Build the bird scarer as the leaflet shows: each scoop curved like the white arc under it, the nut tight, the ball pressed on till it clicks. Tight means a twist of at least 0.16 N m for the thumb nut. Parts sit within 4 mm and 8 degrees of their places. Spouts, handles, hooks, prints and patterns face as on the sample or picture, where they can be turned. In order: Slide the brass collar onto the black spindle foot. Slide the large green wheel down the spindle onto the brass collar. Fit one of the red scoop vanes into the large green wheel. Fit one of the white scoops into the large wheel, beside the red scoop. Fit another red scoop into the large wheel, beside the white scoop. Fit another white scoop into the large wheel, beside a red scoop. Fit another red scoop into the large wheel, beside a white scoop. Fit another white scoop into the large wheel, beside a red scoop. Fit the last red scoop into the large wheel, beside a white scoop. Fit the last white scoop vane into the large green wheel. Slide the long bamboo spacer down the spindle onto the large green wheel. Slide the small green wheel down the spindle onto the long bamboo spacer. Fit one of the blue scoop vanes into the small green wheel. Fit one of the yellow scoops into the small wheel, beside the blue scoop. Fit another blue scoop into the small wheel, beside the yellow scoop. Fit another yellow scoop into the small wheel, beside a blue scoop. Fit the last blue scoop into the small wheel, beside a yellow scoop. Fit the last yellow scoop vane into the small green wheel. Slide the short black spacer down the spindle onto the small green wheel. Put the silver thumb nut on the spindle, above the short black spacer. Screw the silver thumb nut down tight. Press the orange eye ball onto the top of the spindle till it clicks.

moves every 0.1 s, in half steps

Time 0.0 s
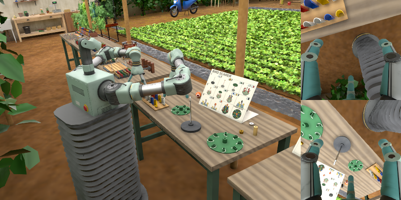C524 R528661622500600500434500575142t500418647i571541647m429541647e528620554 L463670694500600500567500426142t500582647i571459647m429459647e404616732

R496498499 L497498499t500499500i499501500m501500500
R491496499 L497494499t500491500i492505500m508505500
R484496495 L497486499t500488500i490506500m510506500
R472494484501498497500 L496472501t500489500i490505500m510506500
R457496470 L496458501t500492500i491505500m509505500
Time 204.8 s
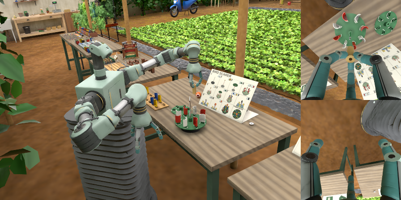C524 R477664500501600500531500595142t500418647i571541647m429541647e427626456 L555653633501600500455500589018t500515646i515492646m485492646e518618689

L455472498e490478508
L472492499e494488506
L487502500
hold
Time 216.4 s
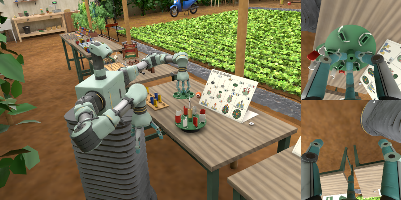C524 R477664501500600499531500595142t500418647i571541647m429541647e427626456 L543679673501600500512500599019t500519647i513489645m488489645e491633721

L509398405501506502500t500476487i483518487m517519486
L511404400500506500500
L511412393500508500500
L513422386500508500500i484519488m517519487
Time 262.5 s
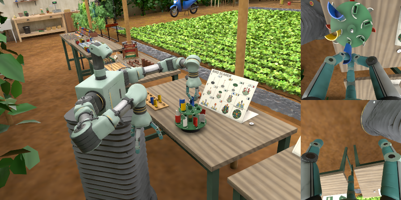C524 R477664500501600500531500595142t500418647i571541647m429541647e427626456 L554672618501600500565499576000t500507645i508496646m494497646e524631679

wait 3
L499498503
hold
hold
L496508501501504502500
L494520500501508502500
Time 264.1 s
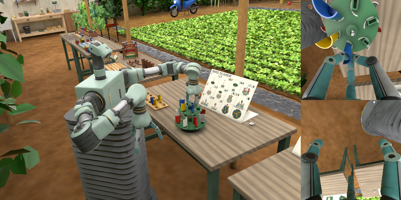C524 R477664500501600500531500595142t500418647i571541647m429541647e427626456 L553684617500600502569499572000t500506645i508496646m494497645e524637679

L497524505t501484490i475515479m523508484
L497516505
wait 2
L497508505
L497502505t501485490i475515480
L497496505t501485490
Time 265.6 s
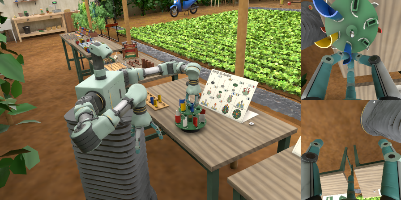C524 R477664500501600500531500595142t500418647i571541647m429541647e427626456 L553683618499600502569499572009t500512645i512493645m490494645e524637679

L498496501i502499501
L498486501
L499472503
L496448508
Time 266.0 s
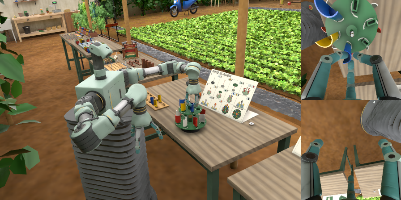C524 R477664500501600500531500595142t500418647i571541647m429541647e427626456 L553682618499600502569499572015t500515646i514492646m487492646e524636679

L492430515t500503500i501499500m498499500
L485424530
L476432550t500502500m498499500
L466450576500496500500
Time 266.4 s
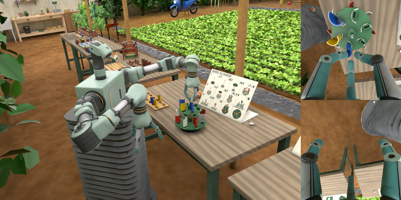C524 R477664500501600500531500595142t500418647i571541647m429541647e427626456 L551671622500600502569499572019t500518646i515491646m485492646e523629682

L456470598500492500500i501500500
L452492617500490500500
L446510625500488500500
L445524627498488501500
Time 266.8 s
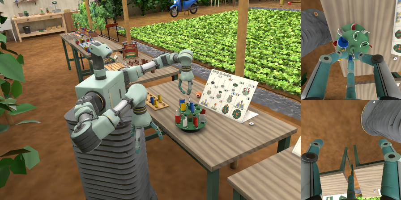C524 R477664500501600500531500595142t500418647i571541647m429541647e427626456 L544668639500600502565499576020t500518646i516491646m485491646e513628699

L444532626498488501500
L444538626500488500500
L446540625500490500500
L446542625500488500500
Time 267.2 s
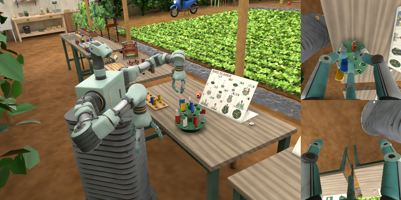C524 R477664501501600500531500595142t500418647i571541647m429541647e427626456 L535674661500600501560499580020t500518646i516491646m485491646e497633717

L446542623500488500500
L444542624500488500500
L444540624500490500500
L446540623500488500500
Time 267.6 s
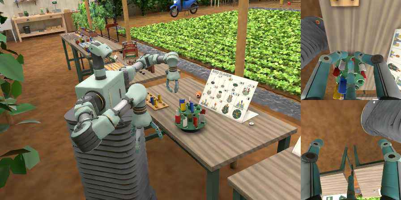C524 R477664501501600500531500595142t500418647i571541647m429541647e427626456 L526682682500600500554500584020t500518646i516491646m485491646e476636730

L446540623500488500500
L446540623500488500500
L446540623500488500500
L444540624500488500500
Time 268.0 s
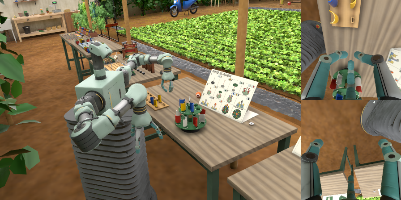C524 R477664501501600500531500595142t500418647i571541647m429541647e427626456 L517689703500600500548500587020t500518646i516491646m485491646e455635737

L446542623500488500500
L446544623500490500500e414504507
L447548616500490500500
L455554601500490500500
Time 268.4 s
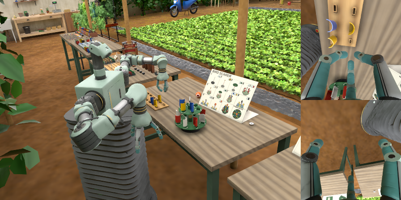C524 R477664501501600500531500595142t500418647i571541647m429541647e427626456 L508697723499600499543501590020t500518646i516491646m485491646e439635738

L465558579
L476552550502496499500
L485540526502498499500
L494522508
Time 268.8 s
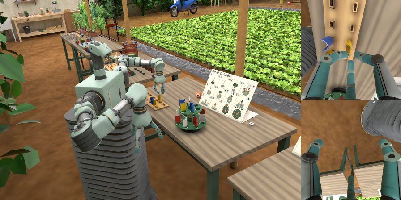C524 R477664501501600499531500595142t500418647i571541647m429541647e427626456 L503706734499600499540501592020t500518646i516491646m485491646e434637738

hold
hold
L497498499
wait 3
L497496499
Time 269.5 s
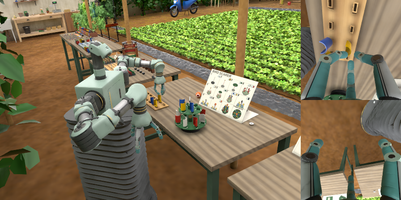C524 R477664501501600499531500595142t500418647i571541647m429541647e427626456 L503708735500600500539500592020t500518646i516491646m485491646e434637738

L499496496
hold
hold
L497496499
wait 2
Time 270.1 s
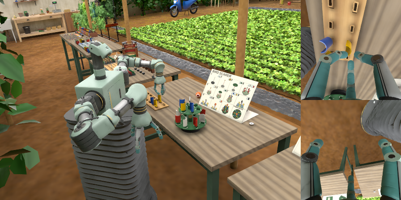C524 R477664501501600499531500595142t500418647i571541647m429541647e427626456 L503708734500600500539500592020t500518646i516491646m485491646e434637738

L497506499
L497516499500498500500
L497528499
L497536499t500496500i497502500m503502500
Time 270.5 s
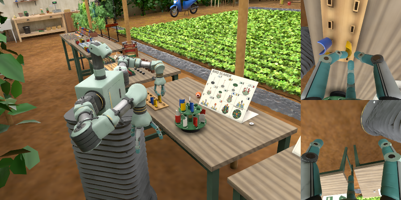C524 R477664501501600499531500595142t500418647i571541647m429541647e427626456 L503711734499600500539501592020t500518646i516491646m485491646e434637738

L497536499t500495500i496502500m504502500e506514500
L497528499m504502500e502518499
L497516499t500495500i496502500m504502500e500512500
Lt500495500i496502500m504503500
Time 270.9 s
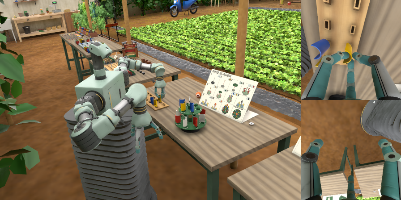C524 R477664501501600499531500595142t500418647i571541647m429541647e427626456 L503716734499600500539501592009t500512646i511494647m489494647e435640738

L497500499i496502500m504503500
Lt500495500i496502500m505503500
Lt500501500i499500500m505502500
Lt500499499i498501499m502501499
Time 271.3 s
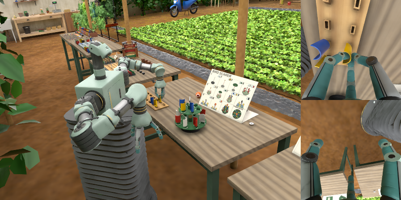C524 R477664501501600499531500595142t500418647i571541647m429541647e427626456 L503716734499600500539500592004t500510647i510494647m493496648e435640738

Lt500492495i488507493m510506493
Lt500484491i480512486m519511485
Lt500480488i475514481m524513481
hold
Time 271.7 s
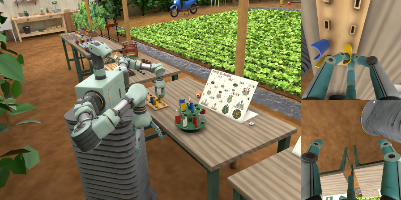C524 R477664501501600499531500595142t500418647i571541647m429541647e427626456 L503716734499600500539501592000t500507645i508495646m494497646e435640738

L497486499
L497472499t500483489
L497454499
L499440498
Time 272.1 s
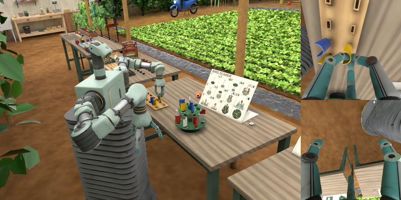C524 R477664501501600499531500595142t500418647i571541647m429541647e427626456 L503712734499600500539500592000t500506645i508495646m494497646e434639738

L503430491500498500500
L510426478499496498500
L523426455500490500500
L538426429500484500500e549498501
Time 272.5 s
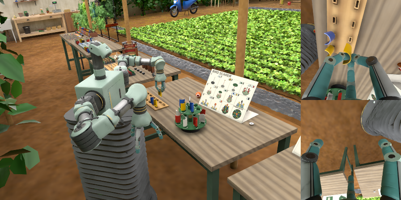C524 R477664501501600499531500595142t500418647i571541647m429541647e427626456 L505700730500600500536500593000t500506645i508495646m494497646e435635738

L551430405500480500500
L558436393500478500500
L560442388500476500500
L562444387500476500500
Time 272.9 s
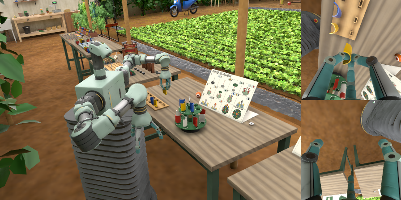C524 R477664501500600499531500595142t500418647i571541647m429541647e427626456 L516689712500600500523500597000t500506645i508495646m494497646e448635738

L564444387500476500500
L564444387500476500500m523511483
L561446385499476498500
L561446385499476498500
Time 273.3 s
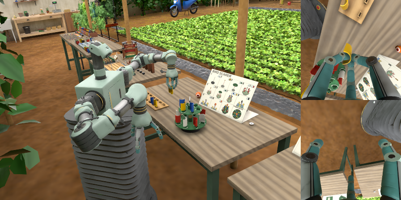C524 R477664501500600499531500595142t500418647i571541647m429541647e427626456 L527680693500600500509500600000t500506645i508495646m494497646e468635734

L561444385499476498500
L564444387500476500500
L564444387500476500500
L564446387500478500500e614476418
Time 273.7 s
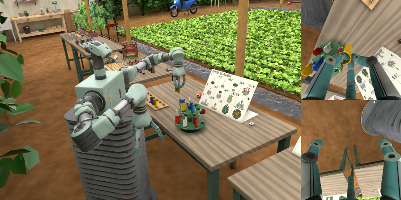C524 R477664501501600499531500595142t500418647i571541647m429541647e427626456 L538672674500600500495500600000t500506645i508495646m494497646e489635723

L561444385499478498500
L561444385499478498500
L561448385499476498500e592458401
L563454385500476500500e580448398
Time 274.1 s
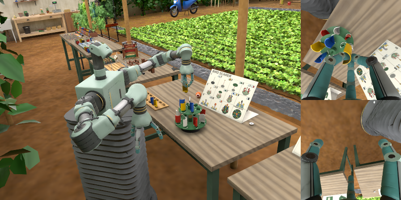C524 R477664501501600499531500595142t500418647i571541647m429541647e427626456 L549663654500600500481500598000t500506645i508495646m494497646e506629708

L563466385500476500500
L562478387499478498500
L554500400499482498500
L545522418499486498500
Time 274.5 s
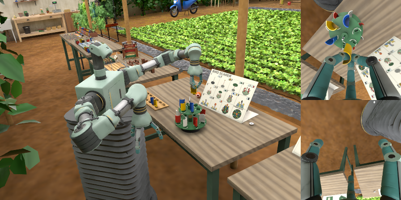C524 R477664500501600500531500595142t500418647i571541647m429541647e427626456 L560660636500600501469499595000t500506645i508495646m494497646e518623691

L534544443t500483489i475513481
L523558461
L512556479
L503544491m522510484
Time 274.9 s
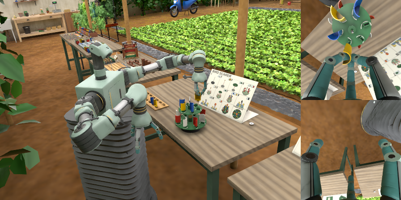C524 R477664500501600500531500595142t500418647i571541647m429541647e427626456 L564669629500600501467499594000t500506645i508495646m494497646e522628683

L499524498
hold
hold
hold
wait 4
